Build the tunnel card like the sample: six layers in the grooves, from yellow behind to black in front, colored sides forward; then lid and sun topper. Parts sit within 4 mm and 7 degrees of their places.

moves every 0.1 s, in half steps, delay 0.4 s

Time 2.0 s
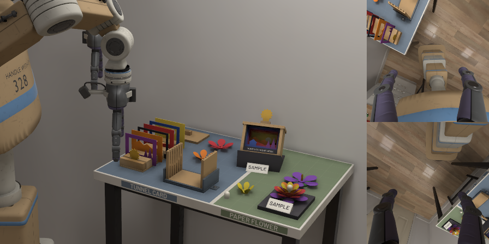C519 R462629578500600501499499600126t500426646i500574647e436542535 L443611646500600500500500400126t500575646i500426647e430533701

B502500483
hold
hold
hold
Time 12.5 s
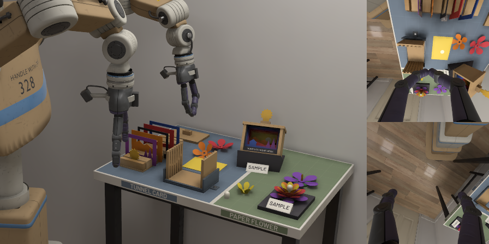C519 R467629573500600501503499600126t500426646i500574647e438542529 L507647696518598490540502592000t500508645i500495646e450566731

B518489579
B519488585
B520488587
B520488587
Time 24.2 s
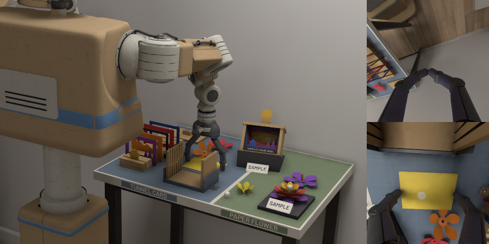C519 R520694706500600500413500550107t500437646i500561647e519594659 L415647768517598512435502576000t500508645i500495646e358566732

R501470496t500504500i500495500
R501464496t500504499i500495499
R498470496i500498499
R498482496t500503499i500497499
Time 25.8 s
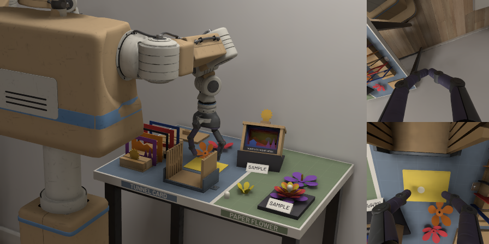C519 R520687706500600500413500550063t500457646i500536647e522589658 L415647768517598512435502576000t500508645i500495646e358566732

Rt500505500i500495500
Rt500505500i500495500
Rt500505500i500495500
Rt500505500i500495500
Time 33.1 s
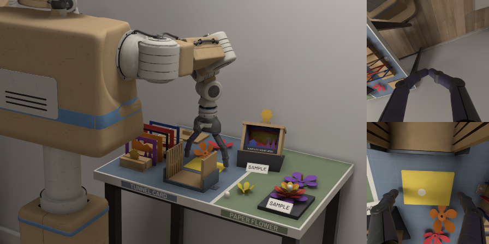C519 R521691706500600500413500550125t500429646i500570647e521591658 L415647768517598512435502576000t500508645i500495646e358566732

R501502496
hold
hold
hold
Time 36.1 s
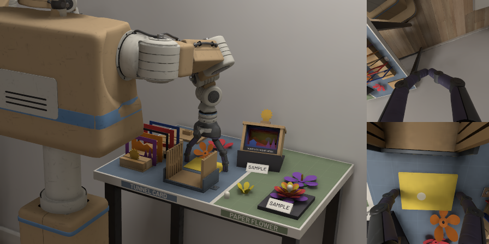C519 R521695705500600500413500550122t500431646i500569646e520594658 L415647768517598512435502576000t500508645i500495646e358566732

Rt500504501i500493501
Ri500493501
Rt500505501
Rt500502501i500495502
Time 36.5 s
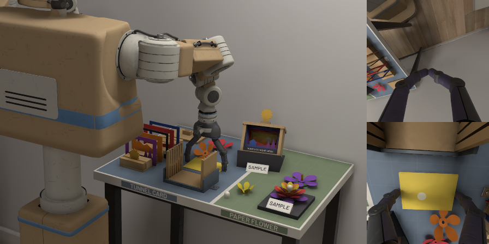C519 R521695706500600500413500550117t500433646i500567646e520594658 L415647768517598512435502576000t500508645i500495646e358566732

Rt500506502i500489503
hold
Ri500488502
Rt500506501i500489502
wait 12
R500498494 Li500503498
R501496493t500505501i500491502
Ri500492501
R503494494
R500492494i500493501
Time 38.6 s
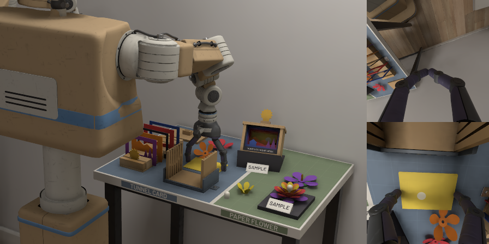C519 R521694706500600500413499549112t500435646i500564647e520594658 L415647768517598512435502576000t500508645i500495646e358566732

R500490494t500503500i500494501
R498488496t500503500i500496500
R500488497i500497500
Rt500503500i500497500
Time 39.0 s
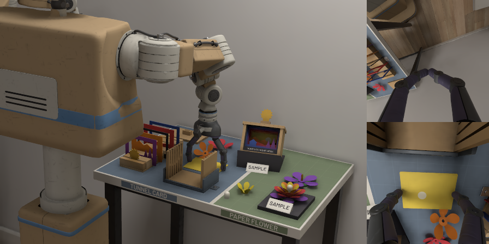C519 R521694705500600500413500550103t500438647i500558647e521594658 L415647768517598512435502576000t500508645i500495646e358566732

Rt500503499i500498499
R500496494t500504499
Rt500504499i500498499
Rt500504500i500496500
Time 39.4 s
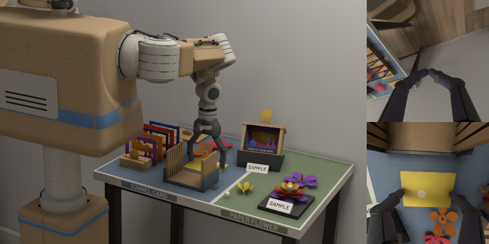C519 R521692705500600500413500550095t500442647i500553648e521593658 L415647768517598512435502576000t500508645i500495646e358566732

Rt500503500i500496500
Rt500503500i500495500
Rt500503500i500496500
Rt500503500i500496500
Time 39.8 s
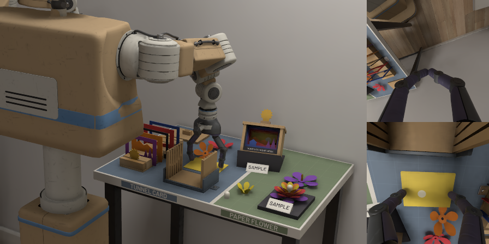C519 R521692705500600500413500550088t500446646i500551647e522592658 L415647768517598512435502576000t500508645i500495646e358566732

Rt500492500i500512500
Rt500479500i500524500
Rt500479500i500524500 Li500504499
Rt500487500i500515499
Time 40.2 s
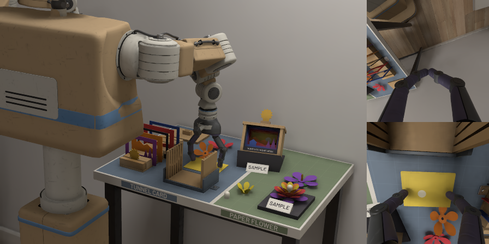C519 R521692705500600500413500550079t500450646i500546647e522592658 L415647768517598512435502576000t500508645i500495646e358566732

hold
Rt500499500
hold
hold
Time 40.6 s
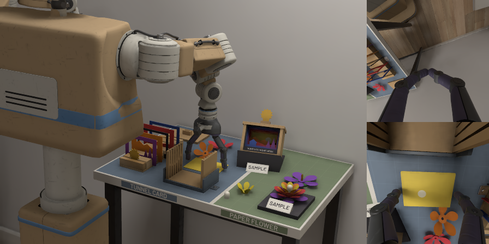C519 R521692705500600500413500550120t500431646i500567647e522592658 L415647768517598512435502576000t500508645i500495646e358566732

hold
Rt500501500
hold
hold
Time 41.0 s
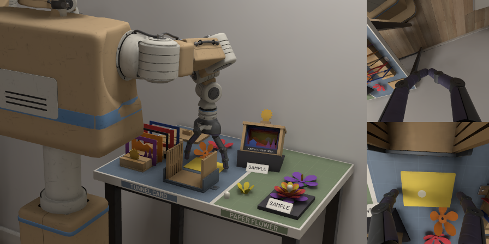C519 R521692705500600500413500550125t500429646i500570647e522592658 L415647768517598512435502576000t500508645i500495646e358566732

Rt500508500i500492500
Rt500506501i500492502
Rt500500499i500499500
Rt500501499i500496499
Ri500498499
Rt500504500
Rt500504500i500498500
Rt500511502i500482502
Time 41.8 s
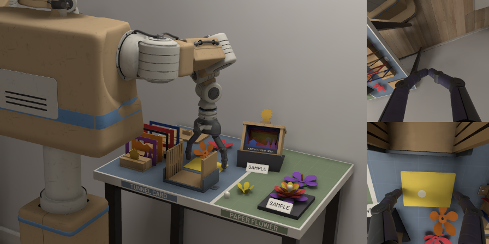C519 R521692705500600500413500550113t500435647i500564648e522592658 L415647768517598512435502576000t500508645i500495646e358566732

Rt500499500i500499500
Rt500505501i500490501
Rt500497499i500508499
R500500497
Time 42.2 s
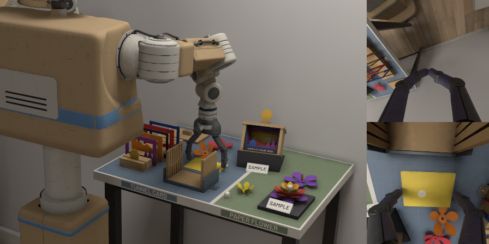C519 R521692705500600500413500550108t500437646i500562647e522592658 L415647768517598512435502576000t500508645i500495646e358566732

hold
Ri500503499
R500498494
hold
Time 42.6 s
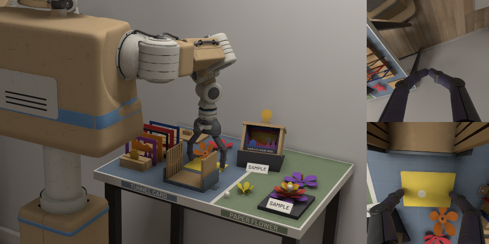C519 R521692705500600500413500550095t500442647i500553648e522592658 L415647768517598512435502576000t500508645i500495646e358566732

hold
hold
R500502494
R500506494
R500506494
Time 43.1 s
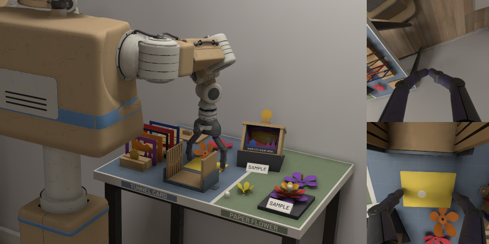C519 R521692705500600500413500550104t500440646i500560647e521593658 L415647768517598512435502576000t500508645i500495646e358566732

Li500503498
R501498496
hold
hold
hold
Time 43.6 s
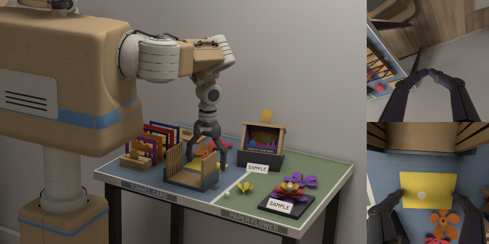C519 R521694705500600500413500550104t500440646i500560647e521594658 L415647768517598512435502576000t500508645i500495646e358566732

hold
Rt500499500
hold
R500500494
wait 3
Rt500505500i500495500
hold
Rt500505500i500494500
Ri500494500
Ri500494500
Rt500498500i500498500
Rt500502501i500493501
Rt500504501i500490501
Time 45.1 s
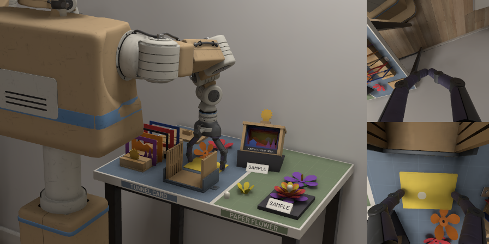C519 R521694705500600500413500550098t500443646i500557646e521594658 L415647768517598512435502576000t500508645i500494646e358566732

Li500504499
R501498496
Ri500491501
hold
hold
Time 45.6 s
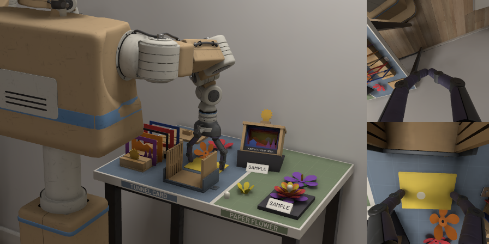C519 R521694705500600500413500550095t500443646i500555646e521594658 L415647768517598512435502576000t500508645i500494646e358566732

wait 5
R500496494
R500494494
R498492496
R500488497
R500484497
R500480494
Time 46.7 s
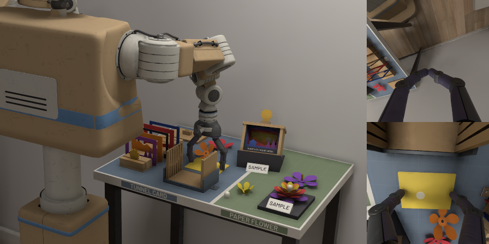C519 R521694705500600500413500550095t500442646i500554646e521594658 L415647768517598512435502576000t500508645i500495646e358566732

R500472494
R501464496
R498464496
R498468496
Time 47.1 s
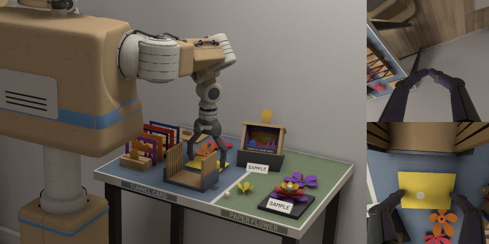C519 R521692705500600500413500550095t500442646i500554647e522593658 L415647768517598512435502576000t500508645i500495646e358566732

R500480494
hold
hold
hold
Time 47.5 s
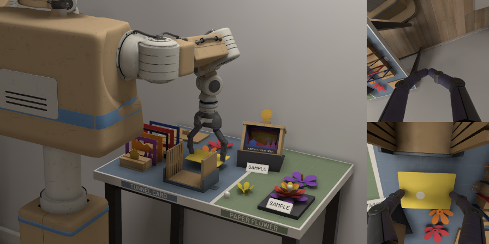C519 R521686705500600500413500550095t500442646i500554647e524588657 L415647768517598512435502576000t500508645i500495646e358566732

R498472496507490498500 L522494485495502493500t500499500i500502499
R500446494514482496500 L548492473489504485500t500505501i500495500
R501426493520474496500 L567492464485506481500t500510501i500488501
R501418493522470496500 L577492459482508478500t500511501i500486501
R500414494524468497500 L581492454480508474500t500508500
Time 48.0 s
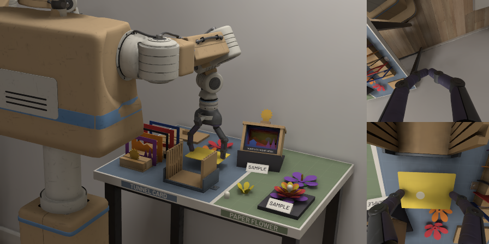C519 R521684705500600500413500550095t500442646i500554647e524587657 L415647768517598512435502576000t500508645i500495646e358566732

R497418495524470497500e536448454 L580492456480508474500i500495500
R487430499524470497500 L581492457480508474500t500501500
R478446504522468496500 L581492457482508476500t500499500
R465468509522470496500 L578494457482506476500
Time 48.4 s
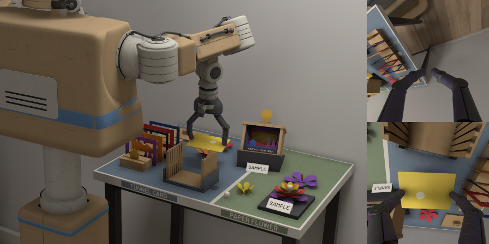C519 R521671705502599513406497534095t500442646i500554647e534577649 L428646762529596501439517578014t500516646i500486647e361568732

R455482511525470496500 L577494459480506474500
R448492513525470496500 L578492457480508474500
R444496514524468497500 L578492457480508474500
R446498516524468497500 L578492457482506476500
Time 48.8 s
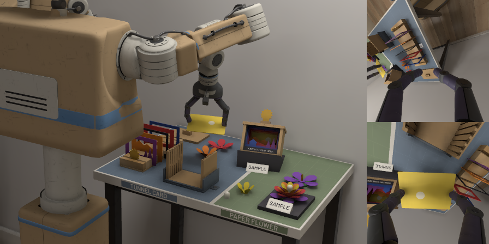C519 R519657706499595530401496512095t500442646i500554647e541568640 L445645753545588486449538577022t500520646i500481647e367573733

R444498514524468497500 L580494459482506476500
R447498514522470496500e500520506 L577494459482506476500
R448498513522472496500e498518509 L570494461483506477500
R458498511520478496500 L556494467486504480500
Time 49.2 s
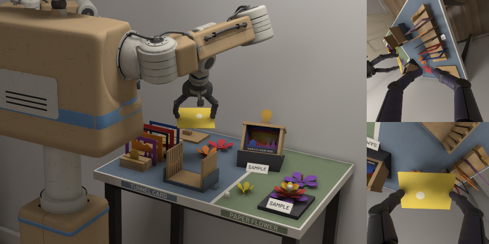C519 R509655709494589545401499489095t500442646i500554647e543569638 L462643745558576472461557573021t500519646i500481647e375580732

R468500506514484499500 L542496474491504484500
R483498504508492500500 L520496486
R492496500503496500500
hold
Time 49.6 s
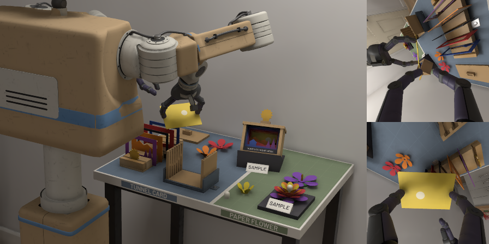C519 R498655713486581557405505469095t500442646i500554647e543573638 L479642736568561460475571566021t500519646i500481647e385587729

hold
hold
hold
R499498499
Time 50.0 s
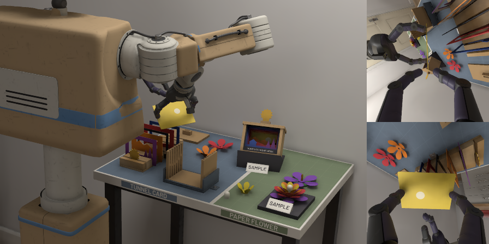C519 R494655714482577561408509462095t500442646i500554647e544575638 L485642733571555456481575563021t500519646i500481647e390589727

R497500500 L493498493
hold
hold
L494496497499500499500
hold
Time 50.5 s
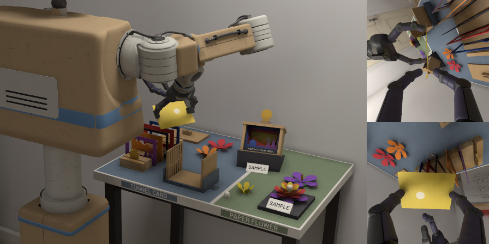C519 R494655714482577561408508462095t500442646i500554647e544575638 L485642733571555456481575563021t500519646i500481647e390589727

L497500495
L499512480
L500524467
L504528463
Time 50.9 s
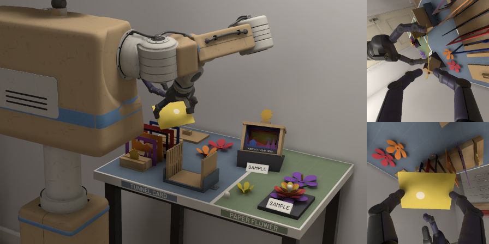C519 R493655715482577561408508462095t500442646i500554647e543575639 L484642733571554456481576562021t500519646i500481647e389590727

L511528467
L517522472
L519516479
L511508488
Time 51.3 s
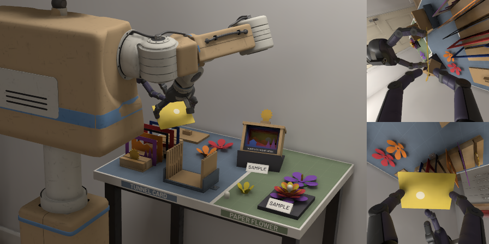C519 R493655715482577561408508462095t500442646i500554647e543575639 L485646729571554455481576562021t500519646i500481647e388592728

hold
hold
hold
hold
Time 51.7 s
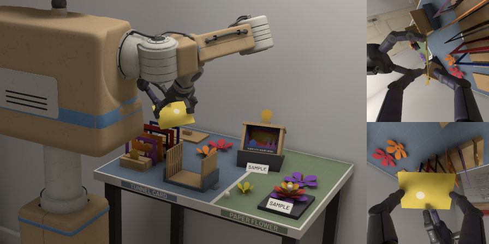C519 R494655715482577561408508462095t500442646i500554647e543575639 L489650725571554455481576562021t500519646i500481647e390596726

Lt500495500i500506500
L499498499
Lt500495500
Lt500495500i500506499
Lt500495500i500506500
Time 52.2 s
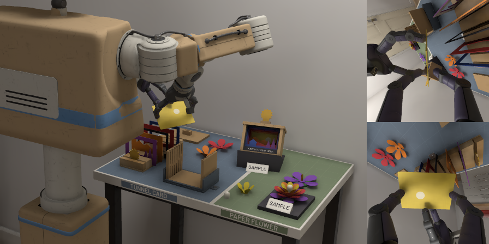C519 R493655715482577561408508462095t500442646i500554647e543575639 L489651725571554455481576562021t500519646i500481647e391596726

Lt500495500
Lt500495500i500505500
Lt500495500i500505500
Rt500506500i500492500 Lt500498499i500504498
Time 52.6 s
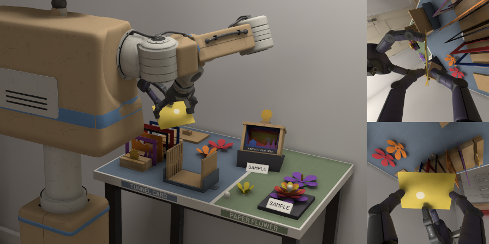C519 R494655715482577561408508462095t500442646i500554647e543575639 L489651725571554455481576562009t500513646i500487647e391596725

Rt500506500i500493500 Lt500495497i500511495
Rt500502499i500496499 Lt500491495i500516492
Rt500502499i500495499 Lt500490495i500516492
Rt500503500i500495500 Lt500490495
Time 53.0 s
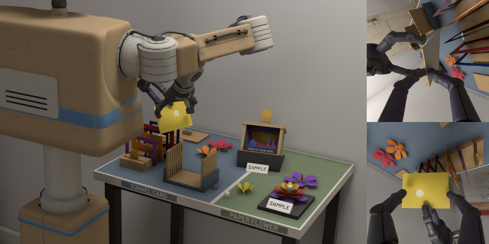C519 R493655715482577561408508462084t500446647i500547647e543575639 L489651725571554455481576562000t500508646i500491647e391596725

Rt500504500i500495500
Rt500505500i500495500
Rt500504500i500495500
Rt500505500i500495500
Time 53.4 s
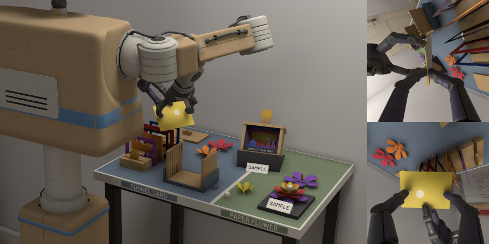C519 R494655715482577561408508462074t500451646i500541646e543575639 L489651725571554455481576562000t500507646i500494646e391596725

Rt500505500i500495500
Rt500505500i500495500
Rt500505500i500495500
Rt500505500i500495500
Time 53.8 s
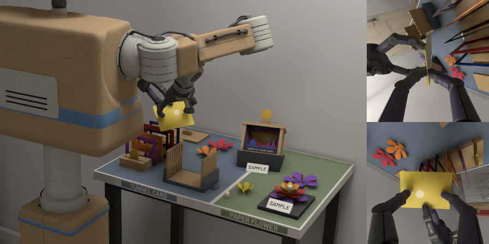C519 R494655715482577561408508462063t500456646i500535646e543575639 L489651725571554455481576562000t500507645i500494646e391596725

R498490493t500495500i500513500
R504472477t500481500i500527500
R509450463t500477500i500530500
R513434450
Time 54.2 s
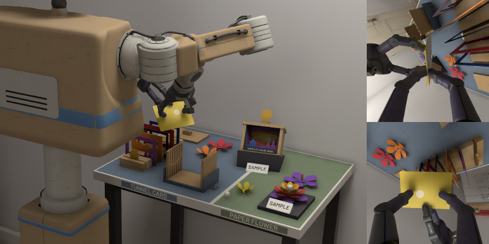C519 R494655715482577561408508462052t500462646i500530647e543575639 L489651725571554455481576562000t500507645i500494646e391596725

R514428445
R514430445
R513434450
R510446458e507464456
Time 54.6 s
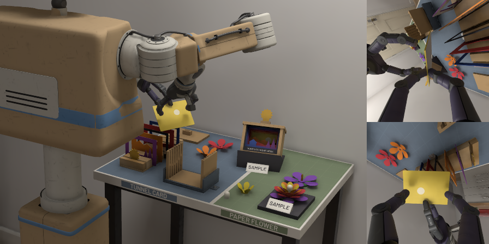C519 R495650711482577561408508462085t500448647i500549647e546572635 L489651725571554455481576562000t500507645i500494646e391596725

R505462470
R501480484
hold
hold
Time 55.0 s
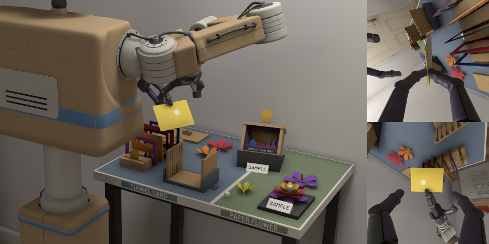C519 R498636700482577561408508462102t500440646i500559647e550564623 L489651725571554455481576562000t500507645i500494646e391596725

hold
hold
hold
R496496499
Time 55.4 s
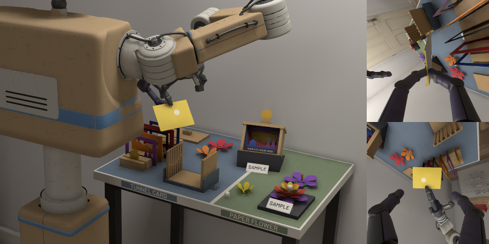C519 R499632696482577561408508462102t500440646i500559647e550560619 L489651725571554455481576562000t500507645i500494646e391597725

hold
R496496499
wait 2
L491494495510510501500
L488490492521518500500
L487488488527524500500
L485488487528526501500
L487486488530528503500
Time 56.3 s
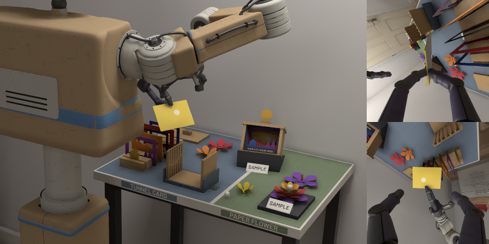C519 R499632696482577561408508462102t500440646i500559647e550560619 L489651725571554455481576562000t500507645i500494646e391597725

L487486488530528503500
L485486487528528501500
L485488487528528501500
L484488488531528501500
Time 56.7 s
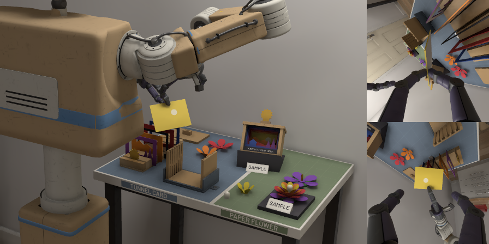C519 R499632696482577561408508462102t500440646i500559647e550560619 L487650723564562455492564576000t500507645i500494646e393591726

L484488488531526501500
L485488487528526501500
L485488487528528501500
L485488487530528503500
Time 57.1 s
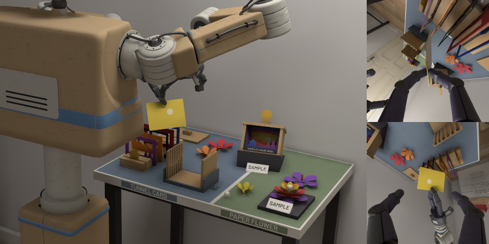C519 R499632696482577561408508462102t500440646i500559647e550560619 L485648721554572457508547588000t500507645i500494646e396583725

L484488488530526503500
L485488487528528501500
L485488487528528501500
L487488488526524501500
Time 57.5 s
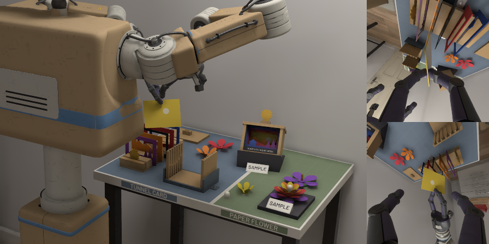C519 R499632696482577561408508462102t500440646i500559647e550560619 L482646719546581464525527593000t500507645i500494646e397575724

L488492492521518500500
L491494495511510499500
hold
hold
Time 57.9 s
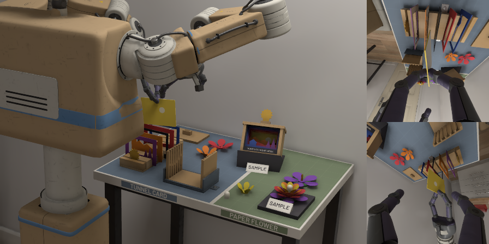C519 R499632696482577561408508462102t500440646i500559647e550560619 L480644717539588473543508590000t500507645i500494646e398568721

L497498497500500500500
L497498497
L496498499
B500500499
